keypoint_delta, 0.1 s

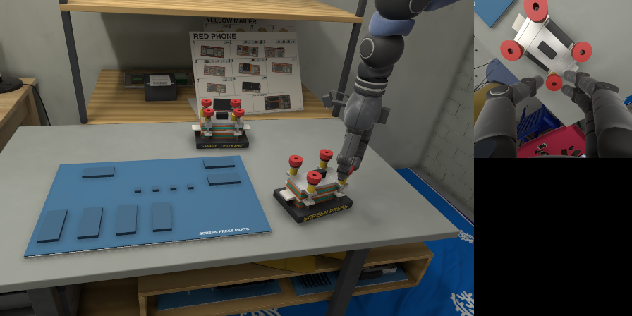R 279 401 651, 0 100 1, 47 -1 88, 35, tips 0 -29 177, 15 28 178, -15 28 179. Base. Camera 522, 4 52 85, 100 -7 0

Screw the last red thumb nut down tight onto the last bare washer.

R501500499520500489481499511t500500500i500500500m500500500 B500500500
